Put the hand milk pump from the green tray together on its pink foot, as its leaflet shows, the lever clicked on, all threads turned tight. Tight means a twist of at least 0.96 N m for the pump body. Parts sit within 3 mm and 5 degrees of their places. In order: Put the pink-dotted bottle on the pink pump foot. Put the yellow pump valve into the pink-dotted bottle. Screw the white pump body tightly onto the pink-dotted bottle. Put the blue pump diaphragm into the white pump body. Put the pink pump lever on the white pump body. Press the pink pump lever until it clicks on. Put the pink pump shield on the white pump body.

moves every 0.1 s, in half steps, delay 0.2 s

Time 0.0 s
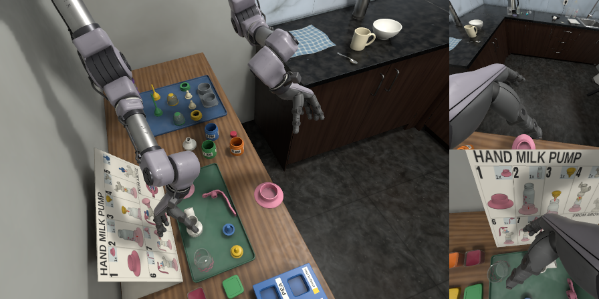C553 R453691321528585455408537512096t515488623i526605624m505606625r484606622l460602603e419604397 L553652386523579444427476436096t515512623i526395624m505394625r484394622l460398603e512618478

hold
B500503499
B502510495
B504520489
B506530484
B507539479
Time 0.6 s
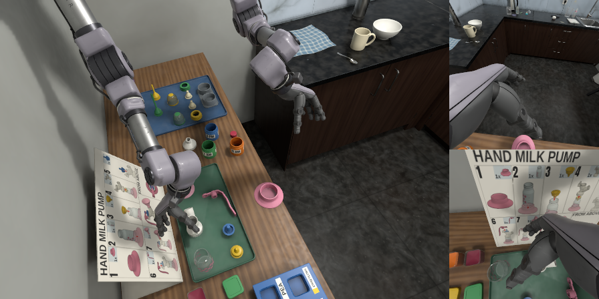C553 R455691321528585455408537513096t515488623i526605624m505606625r484606622l460602603e422604398 L556653385522579443426476437096t515512623i526395624m505394625r484394622l460398603e517618477

B509546475
B511552472
B512558469
B513562467
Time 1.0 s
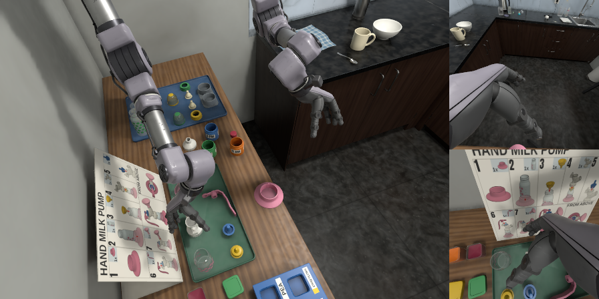C553 R465691323524585453409537520096t515488623i526605624m505606625r484606622l460602603e437604401 L570653378518579442421476443096t515512623i526395624m505394625r484394622l460398603e538618473

B514565464
B514566464
B514565465
B513563466
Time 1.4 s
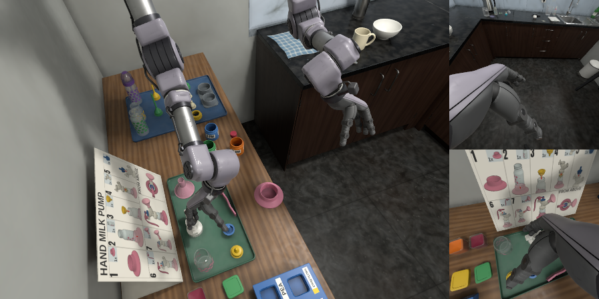C553 R478691323519585450412537530096t515488623i526605624m505606625r484606622l460602603e459604405 L589652368512579440416476452096t515512623i526395624m505394625r484394622l460398603e567618465

B513561467
B511555471
B510550473
B509542477
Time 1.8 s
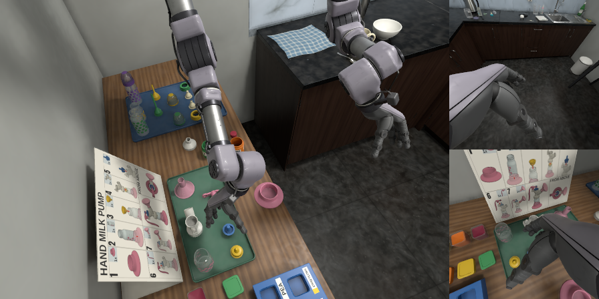C553 R491691323514585449415537538096t515488623i526605624m505606625r484606622l460602603e480604405 L605652356506579439411476460096t515512623i526395624m505394625r484394622l460398603e593618455

B507534481
B505525486
B502515492
B501506497
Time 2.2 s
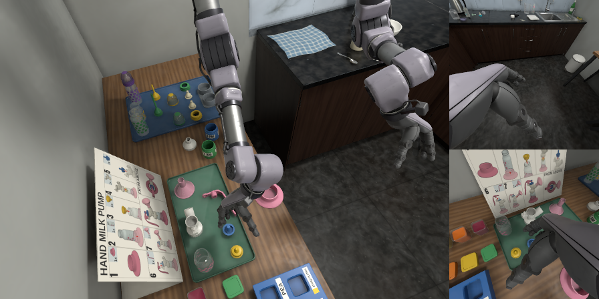C553 R499691321511585448418537543096t515488623i526605624m505606625r484606622l460602603e493604405 L615652348502579439409476466096t515512623i526395624m505394625r484394622l460398603e609618448

B499503496
B498505490
B497510483
B496514476
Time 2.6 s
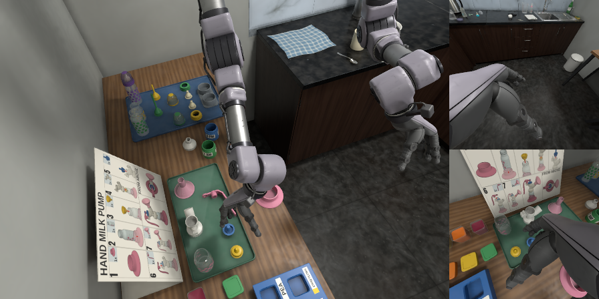C553 R498691322510585448419537545096t515488623i526605624m505606625r484606622l460602603e494604406 L615652346501579439408476468096t515512623i526395624m505394625r484394622l460398603e611618447

B495519468
B494523461
B494526455
B493530450
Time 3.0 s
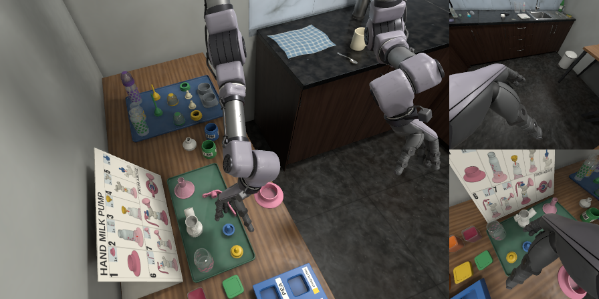C553 R494691328505585447423537552096t515488623i526605624m505606625r484606622l460602603e497604411 L612652341495579439406476476096t515512623i526395624m505394625r484394622l460398603e617618441

B492532445
B491536438
B491538434
B491541430
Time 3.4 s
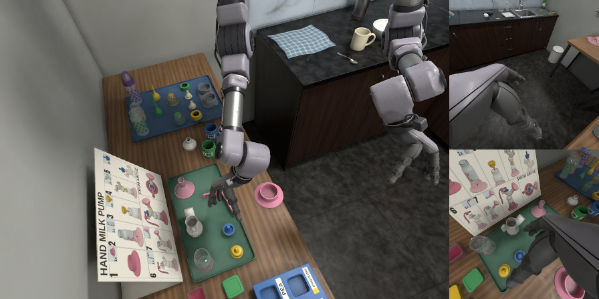C553 R486691339496585447433537564096t515488623i526605624m505606625r484606622l460602603e504604421 L605653332485579441403476492096t515512623i526395624m505394625r484394622l460398603e627618430

B490543427
B490544424
B489546421
B489547420
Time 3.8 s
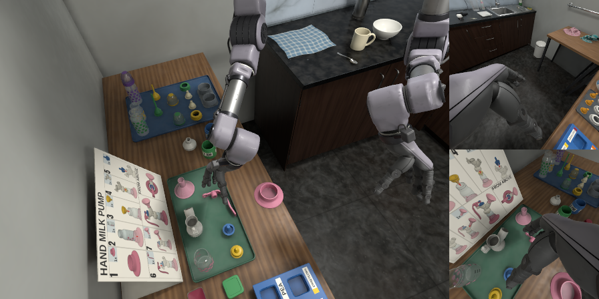C553 R479691356485585449449537578096t515488623i526605624m505606625r484606622l460602603e514604432 L593653323472579446404476514096t515512623i526395624m505394625r484394622l460398603e636618413

B489548418
B490548417
B490549417
B489549417
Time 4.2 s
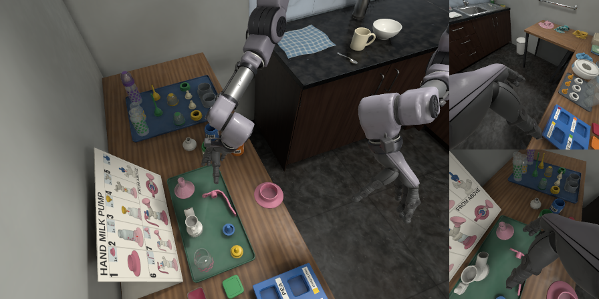C553 R476691376473585455470537588096t515488623i526605624m505606625r484606622l460602603e529604441 L578652315460579454410476537096t515512623i526395624m505394625r484394622l460398603e642618392

B489547420
B490545423
B490545423
B491542428
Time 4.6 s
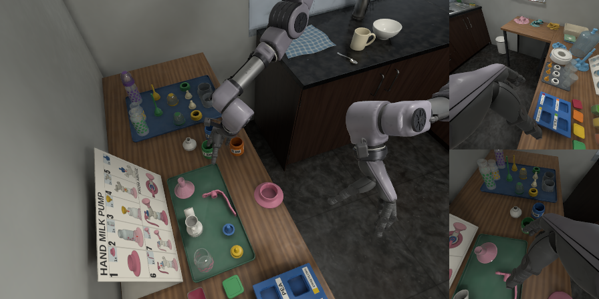C553 R478691396462585463493537593096t515488623i526605624m505606625r484606622l460602603e545604445 L562652312450579466423476559096t515512623i526395624m505394625r484394622l460398603e643618370

B491540431
B491537436
B491535439
B492531446
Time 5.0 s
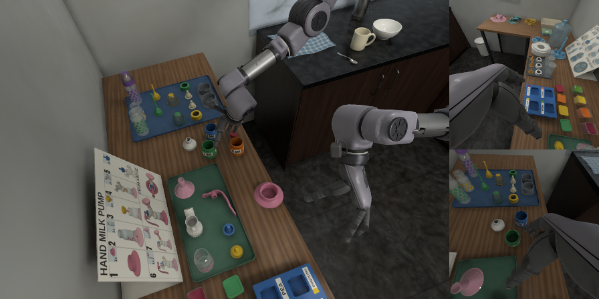C553 R483691413455585472513537592096t515488623i526605624m505606625r484606622l460602603e560604446 L547652312444579477437476574096t515512623i526395624m505394625r484394622l460398603e639618352

B493528451
B494526456
B495521464
B495518470
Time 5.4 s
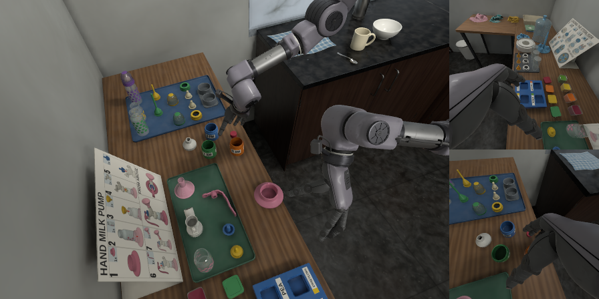C553 R490691423451585479527537589096t515488623i526605624m505606625r484606622l460602603e570604445 L537652314441579486449476583096t515512623i526395624m505394625r484394622l460398603e634618339

B496513476
B497509484
B498505491
hold
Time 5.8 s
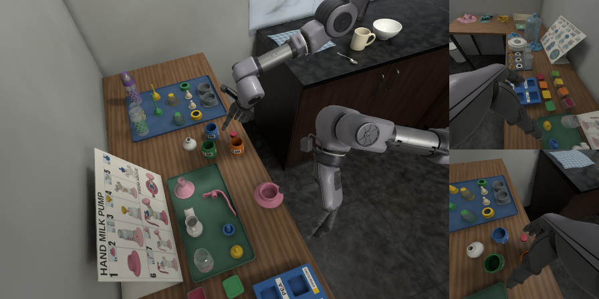C553 R493691428450585483534537587096t515488623i526605624m505606625r484606622l460602603e575604444 L532652316440579491456476586096t515512623i526395624m505394625r484394622l460398603e631618333

hold
hold
hold
R489494509501502507500 L496496485493494508500
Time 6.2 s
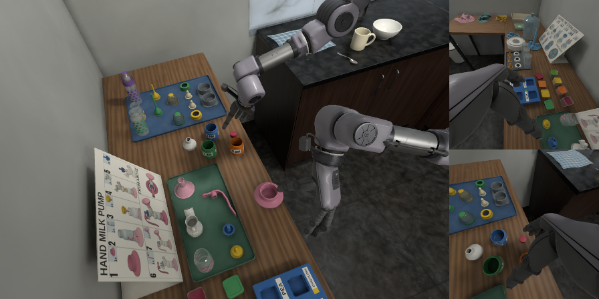C553 R493691429450585483534537586096t515488623i526605624m505606625r484606622l460602603e576604443 L532652316440579491456476587096t515512623i526395624m505394625r484394622l460398603e631618333

R473488521502502516500 L490492467485488517500
R453476537503504526500 L482484448475480527500
R437462549504504535500 L477474432467474539500
R429450558505504542500 L475460426458476551500
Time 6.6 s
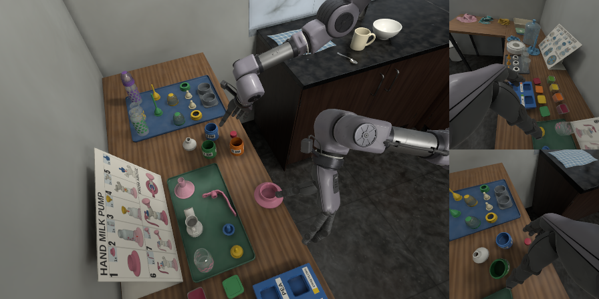C553 R487688433440579485531540586096t515488623i526605624m505606625r484606622l460602603e576605445 L530650309432570478451480585096t515512623i526395624m505394625r484394622l460398603e631618334

R427442560504504548500 L474446429453480557500
R430434560506502549500 L473436443452490558500
R432426559506500549500 L469428458450502560500
R441420554503496549500 L468426482452514558500
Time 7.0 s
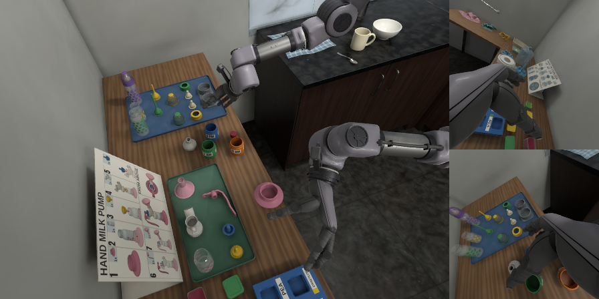C553 R471674446417555489519545587096t515488623i526605624m505606625r484606622l460602603e578607451 L523637292417527451447487584096t515512623i526395624m505394625r484394622l460398603e631619337

R446414550503494549500 L464428503455526553500
R452410546504492548500 L459436525459538545500
R457404539504488548500 L453446544464548536500
R464398536505484545500 L450464562470554524500
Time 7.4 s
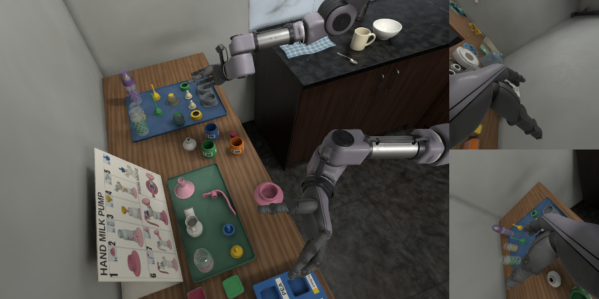C553 R457654457403521486497546589096t515488623i526605624m505606625r484606622l460602603e580609457 L515620293408477468467500594096t515512623i526395624m505394625r484394622l460398603e629619341

R471396528506482543500 L446482573477558510500
R478388520506476543500 L439504584486562496500
R485388510508472542500 L437528588492560481500
R496388501513468539500 L437562585500552467500
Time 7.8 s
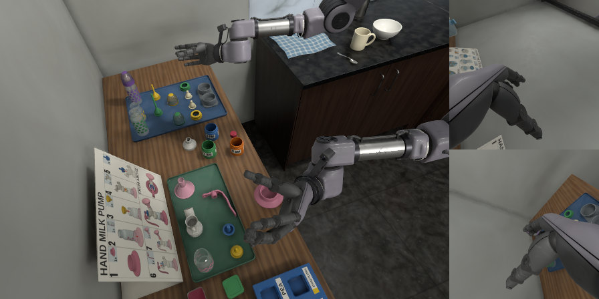C553 R450629463405489471469537588096t515488623i526605624m505606625r484606622l460602603e582611465 L502615310407467515510515598096t515512623i526395624m505394625r484394622l460398603e625620345

R503386490516464536500 L437588578507544454500
R512386483517462535500 L445606576512538447500
R523388474520458535500 L450612575512534444500
R535394470524456534500 L458610579513532442500
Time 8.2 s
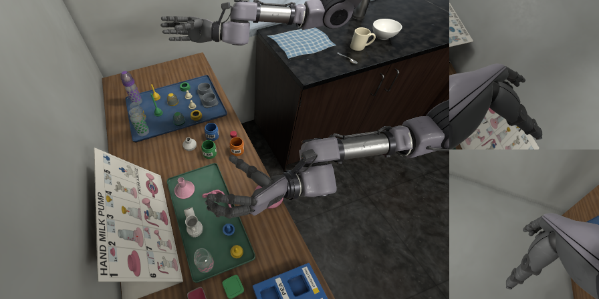C553 R451603460422469446440515578096t515488623i526605624m505606625r484606622l460602603e584611474 L489633329411494546546501589096t515512623i526395624m505394625r484394622l460398603e619619350

R544398465526456533500 L463604582512534437500
R553408464529454528500 L469588568510526431500
R557424463531452524500 L476566537504512431500
R559442469535450518500 L483542498496494437500
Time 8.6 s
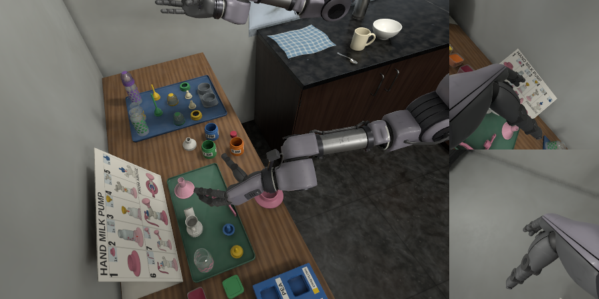C553 R462581451454467418417484553096t515488623i526605624m505606625r484606622l460602603e585610483 L481657346429526566558468575096t515512623i526395624m505394625r484394622l460398603e606617354

R563458476539450510500 L487516464487478444500
R560482489542454498500 L488492436478462453500
R554500501547460488500 L488470423472450461500
R545512515550466479500 L490444416466440473500
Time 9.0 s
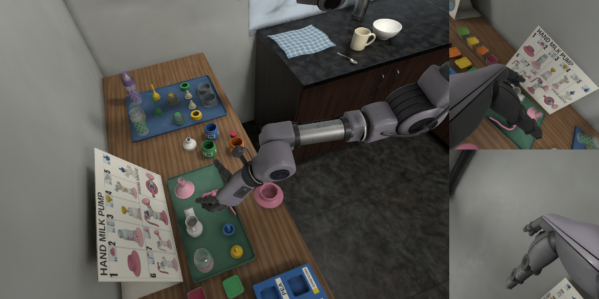C553 R477573445489491401406469514096t515488623i526605624m505606625r484606622l460602603e584606495 L479663340438558553529454584096t515512623i526395624m505394625r484394622l460398603e594612356

R541520529550474473500 L493422414462436487500
R537524544552482469500 L496402417459434499500
R530526555551490468500 L499390427458438508500
R527522563548498467500 L501386443461444515500
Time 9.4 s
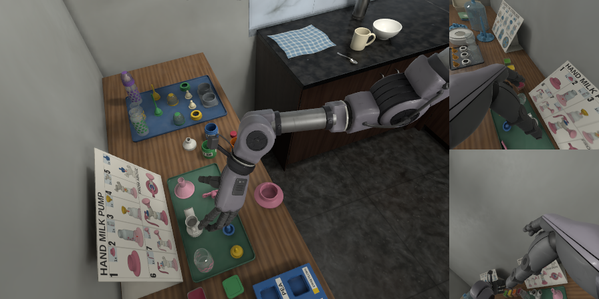C553 R487579451511529405402489485096t515488623i526605624m505606625r484606622l460602603e583599506 L477647319433574503480478596096t515512623i526394624m505394625r484394622l460398603e584606358

R524518565544504468500 L504388456462452520500
R516512553533506477500 L505414473471466518500
R510506535522506485500 L503444485481478512500
R505504516 L502474493491490507500
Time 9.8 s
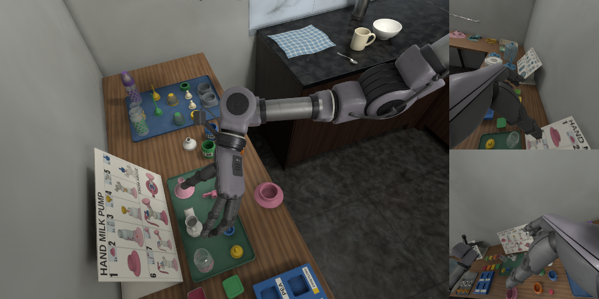C553 R492584465519553418402515488096t515488623i526605624m505606625r484606622l460602603e581592514 L478624308431561460449498586096t515512623i526394624m505394625r484394622l460398603e577601359

L499492498
hold
hold
R500500500
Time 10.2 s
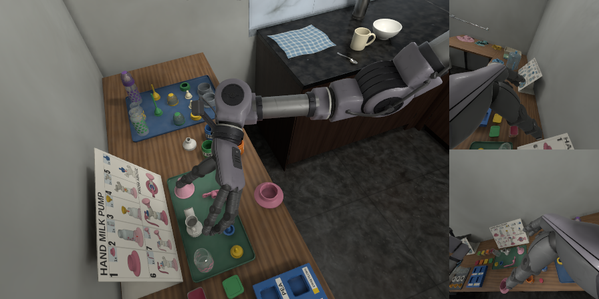C553 R493584467519556420402519490096t515488623i526605624m505606625r484606622l460602603e581592515 L478620306431557455445500584096t515512623i526395624m505394625r484394622l460398603e576600359

R500504500 L500504500
R500510500502500499500e499510498 L500512500e500510500
R500518500e497520500 L500520500e500520500
R500524500e498528501 L500526500e500528500
R500530500e500532500 L500530500e500532500
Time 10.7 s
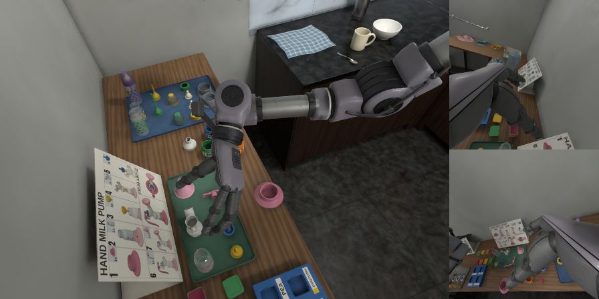C553 R493586468519557420402519490096t515488623i526605624m505606625r484606622l460602603e581594514 L478622306431557455445500584096t515512623i526395624m505394625r484394622l460398603e576603359

R500538500e500538500 L500538500e500538500
R502546499e503542500 L500544500e500540500
R502552499e504544499 L500550500e500540500
R500544500e502540499 L500544500e500538500
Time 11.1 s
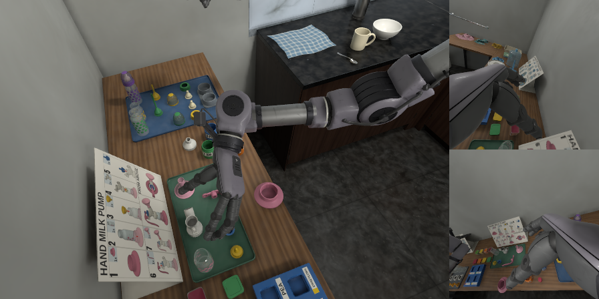C553 R493594468519557420402519490096t515488623i526605624m505606625r484606622l460602603e581602514 L478630307431557455445500584096t515512623i526395624m505394625r484394622l460398603e576611359

R500538500e500540500 L500540500e500540500
R500538500e500540500 L500540500e500540500
R500542500e500540500 L500542500e500540500
R500538500e500538500 L500536500e500538500
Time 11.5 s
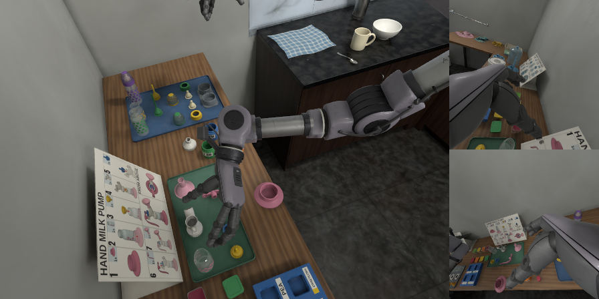C553 R493604467519557420402519490096t515488623i526605624m505606625r484606622l460602603e582611514 L478640306431557455445500584096t515512623i526395624m505394625r484394622l460398603e576619359

R500538500e500538500 L500536500e500538500
R500538500e500538500 L500538500e500538500
R500536500e498538501 L500538500e500538500
R500538500e500540500 L500540500e500538500
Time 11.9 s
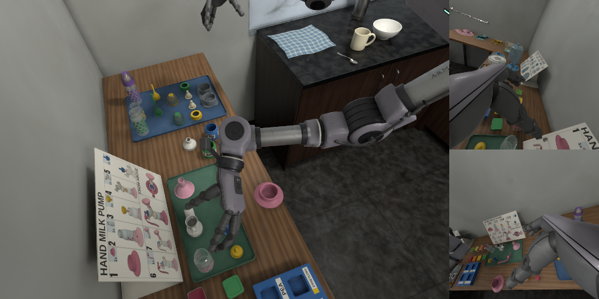C553 R493613467519557420402519490096t515488623i526605624m505606625r484606622l460602603e582620514 L478648306431557455445500584096t515512623i526395624m505394625r484394622l460398603e576628359

R500540500e500540500 L500540500e500540500
R500538500e500540500 L500538500e500540500
R500542500e500542500 L500542500e500542500
R500540500e500540500 L500540500e500540500
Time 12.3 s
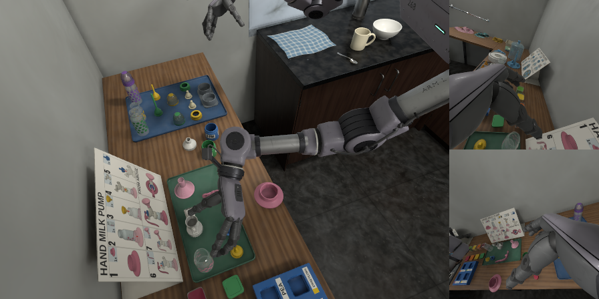C553 R493621467519557420402519490096t515488623i526605624m505606625r484606622l460602603e582628514 L478657306431557455445500584096t515512623i526395624m505394625r484394622l460398603e576637359

R500538500e500538500 L500538500e500538500
R498538501e500540500 L500538500e500538500
R500538500e500538500 L500538500e500538500
R500538500e500538500 L500538500e500538500
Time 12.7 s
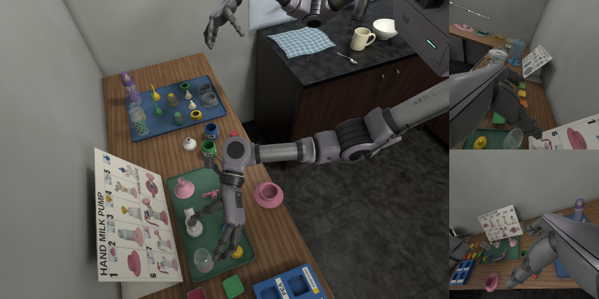C553 R493630468519557420402519490096t515488623i526605624m505606625r484606622l460602603e582637514 L478666306431557455445500584096t515512623i526395624m505394625r484394622l460398603e576645359

R500538500e500538500 L500536500e500538500
R500536500e500538500 L500536500e500538500
R500538500e500540500 L500540500e500538500
R500540500e500540500 L500540500e500540500
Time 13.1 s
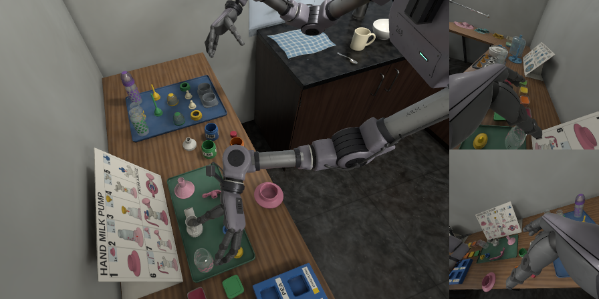C553 R493639468519557420402519490096t515488623i526605624m505606625r484606622l460602603e582645514 L478674306431557455445500584096t515512623i526395624m505394625r484394622l460398603e576654359

R500540500e500540500 L500538500e500540500
R500540500e500540500 L500538500e500540500
R500538500e500540500 L500538500e500540500
R500540500e500540500 L500542500e500540500
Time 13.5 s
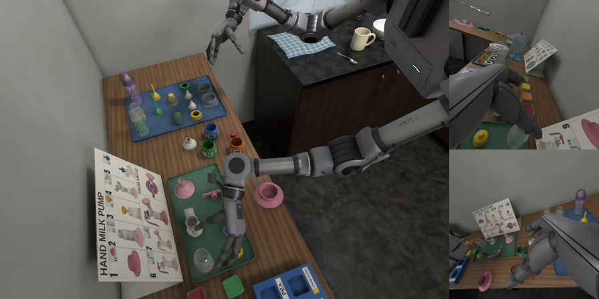C553 R493647468519557420402519490096t515488623i526605624m505606625r484606622l460602603e582654514 L478683306431557455445500584096t515512623i526395624m505394625r484394622l460398603e576663359

R500538500e500540500 L500540500e500538500
R500540500e500540500 L500538500e500538500
R500540500e500540500 L500538500e500540500
R500540500e500540500 L500540500e500540500
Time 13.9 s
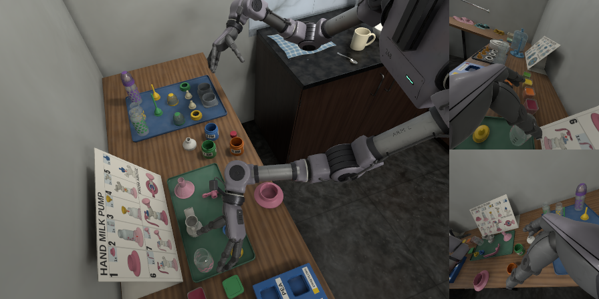C553 R493656468519557420402519490096t515488623i526605624m505606625r484606622l460602603e582663514 L478692306431557455445500584096t515512623i526395624m505394625r484394622l460398603e576672359

R500540500e500540500 L500540500e500540500
R500534500e498538501 L500536500e498538501
R500528500e497536502 L500528500e498538501
R500522500e497528502 L500522500e498532501
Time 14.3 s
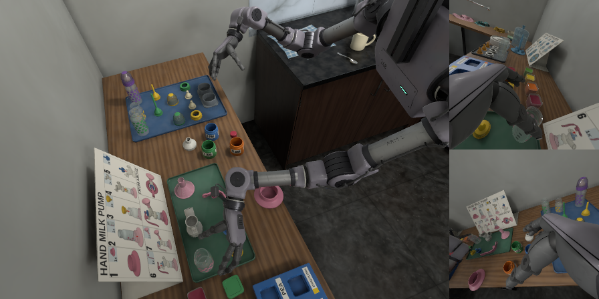C553 R493665468519557420402519490096t515488623i526605624m505606625r484606622l460602603e582672514 L478701306431557455445500584096t515512623i526395624m505394625r484394622l460398603e576680359

R500514500e498518501 L500514500e498518501
hold
hold
hold
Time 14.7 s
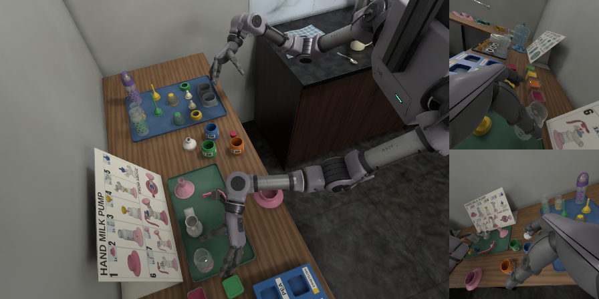C553 R493669468519557420402519490096t515488623i526605624m505606625r484606622l460602603e581676514 L478705306431557455445500584096t515512623i526395624m505394625r484394622l460398603e576685359

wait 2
Lr500505501
Lr502528499l503515506
Lr505559477l510546501
Lr504557451l512562476
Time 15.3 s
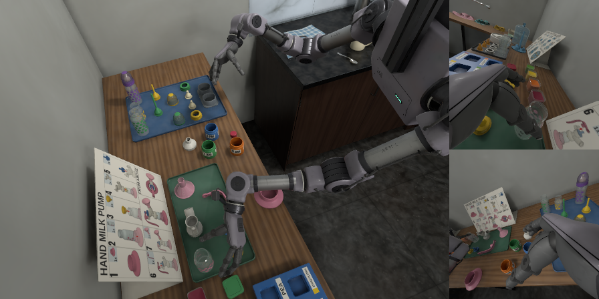C553 R493669468519557420402519490096t515488623i526605624m505606625r484606622l460602603e581676514 L478705306431557455445500584096t515512623i526395624m505394625r484397622l460399603e576685359

Lr502532448l508544453
Ll503517461
Lr500500491l500501482
Lr500500498l500500495
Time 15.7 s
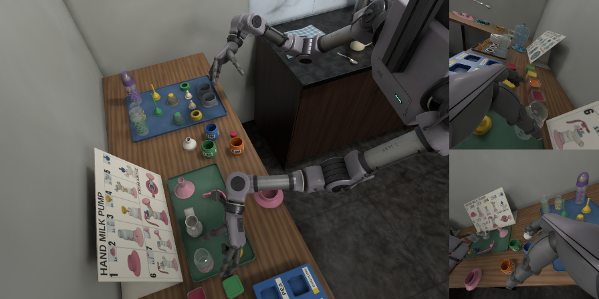C553 R493669468519557420402519490096t515488623i526605624m505606625r484606622l460602603e581676514 L478705306431557455445500584096t515512623i526395624m505394625r489460571l473464572e576685359

L500502500500508500500t500497501i500502501m500503500r500500499l500499496
L502506499500526500500t500494501i499506501m500506500
L506508498500538500500t500491501i499509501m500509500
L508506497500534500500i500505500m500505500
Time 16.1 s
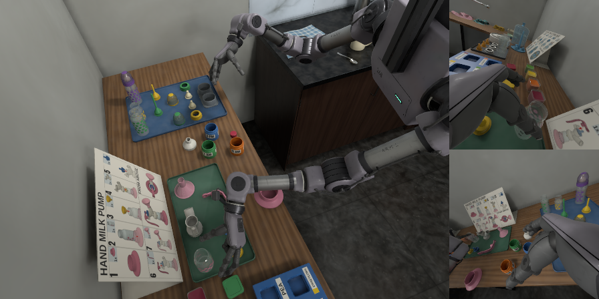C553 R493669468519557420402519490096t515488623i526605624m505606625r484606622l460602603e581676514 L478705307429557459450500586096t515511623i526396625m505395625r489460567l473463561e580688358

L503502498500524500500t500495500i500504500m500505500
Li500501500m500501500
Lt500486501i500507501m500508500r500500498l500500498
Lt500498500i500502500m500502500r500500499l500500499
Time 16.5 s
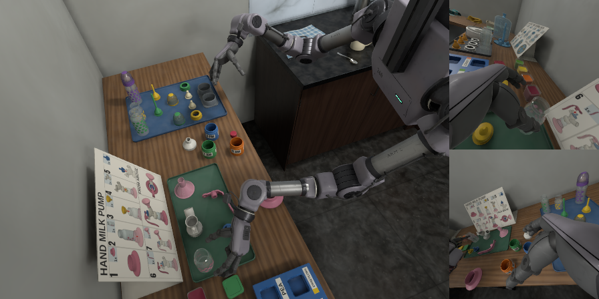C553 R493669467519557420402519490096t515488623i526605624m505606625r484606622l460602603e581676514 L479706307422557475470500595083t515502624i525404626m505403625r489460566l473462560e587692357

Lt500494500i500502500m500503500
L496506498t500505499i500499499m500499500r500500501l500500501
L485516494500498500500
L475524491
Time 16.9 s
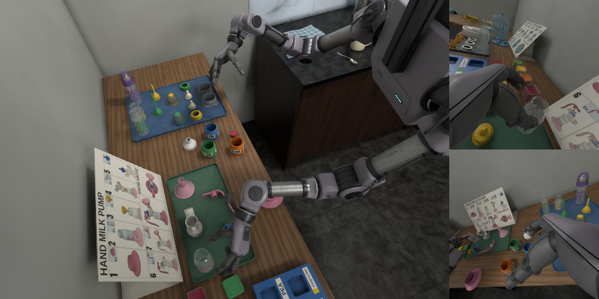C553 R493669468519557420402519490096t515488623i526605624m505606625r484606622l460602603e581676514 L478706307422557475470500595072t515495625i525407626m505407625r489460565l473462559e587692356

L471526489500498500500t500502500
L477524490
L483516495
L490510497
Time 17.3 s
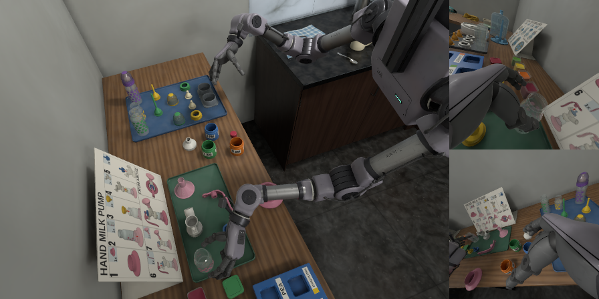C553 R493669468519557420402519490096t515488623i526605624m505606625r484606622l460602603e581676514 L473711305422557474468500595077t515499624i525407625m505407625r489460566l473462560e581689354

hold
hold
Lt500498500i500502500m500501500
Lt500494500i499506500m500505500
